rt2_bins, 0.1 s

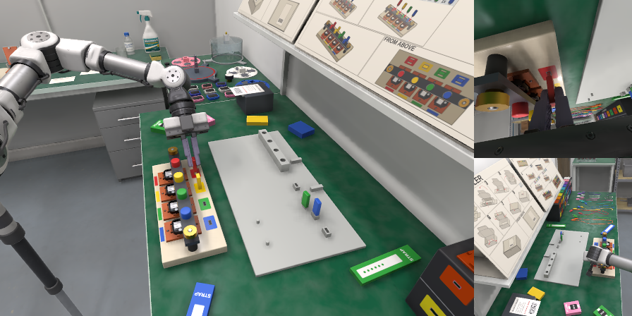R 664 35 59, 1 -67 -74, 100 0 1, 8. Base. Camera 601 -566 506, 23 77 -59, 95 -30 -2

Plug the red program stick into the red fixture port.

0 128 128 125 128 128 128 242 128 128 128
